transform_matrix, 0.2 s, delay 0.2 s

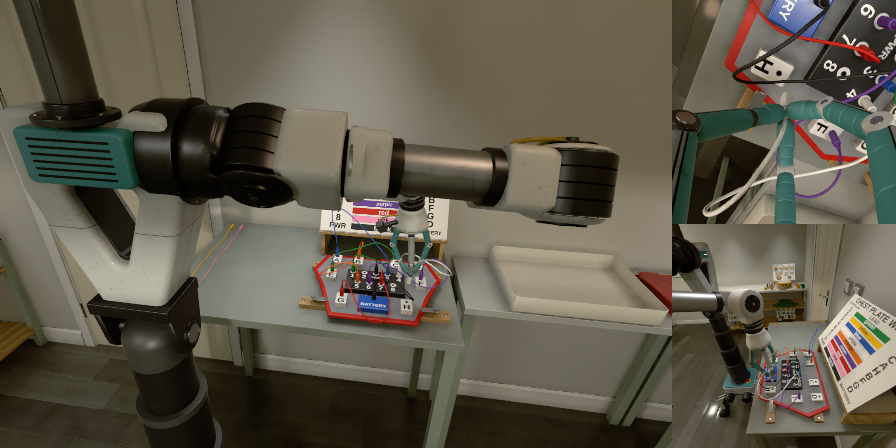R 409 -451 997, 13 -10 -99, 99 -1 13, 2, tips 0 -6 199, 7 4 200, -6 5 200. Base. Camera -415 -365 1549, 88 12 -46, 14 -99 2
matrix: 0.019 0.992 0.128 0.409 0.995 -0.007 -0.097 -0.451 -0.095 0.129 -0.987 0.997; gripper: 0.002; thumb: 0.000 -0.006 0.199; index: 0.007 0.004 0.200; middle: -0.006 0.005 0.200
base: 0.000 0.000 0.000

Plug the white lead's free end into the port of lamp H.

matrix: 0.018 0.990 0.136 0.408 0.995 -0.005 -0.099 -0.451 -0.098 0.138 -0.986 0.988; gripper: 0.001; thumb: 0.000 -0.004 0.199; index: 0.001 0.002 0.198; middle: -0.001 0.005 0.198
